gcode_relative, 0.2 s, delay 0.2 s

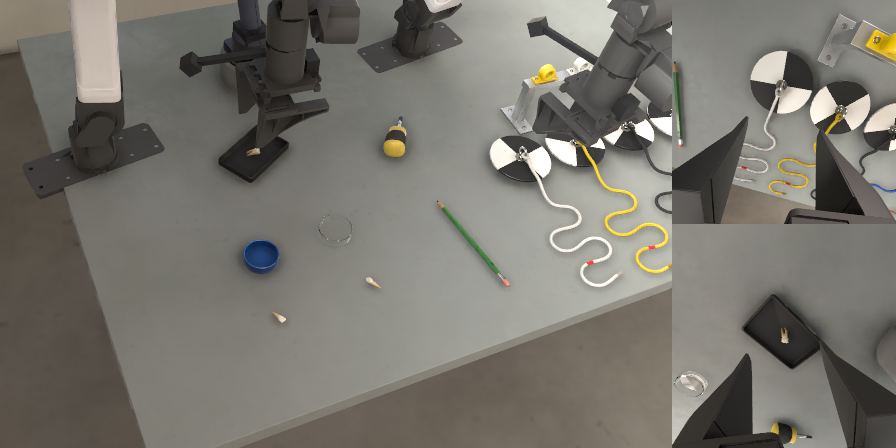R 162 -92 66, 3 -3 -100, -98 19 -3, 75. L 398 295 115, -5 -3 -100, -2 100 -3, 75. Camera 897 -545 911, -47 42 -77, 55 83 11

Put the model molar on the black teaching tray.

T1 G91 G1 X-3.4 Y-9.6 Z12.0 A-0.4 B0.2 C-0.1 S75.0
